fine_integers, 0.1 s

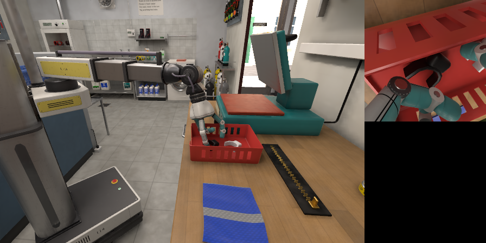R 388 -722 907, 3 -36 -93, 8 -93 36, 73, tips 0 29 102, 46 26 147, -45 26 147. Camera -57 -1094 1247, 58 69 -42, 76 -65 -1
38830,-72161,90686,27676,1241,258,7314,0,2865,10224,4603,2612,14652,-4526,2589,14652

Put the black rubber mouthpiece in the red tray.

38836,-72176,92043,27675,1240,258,7338,0,2853,10154,4607,2633,14663,-4530,2605,14644
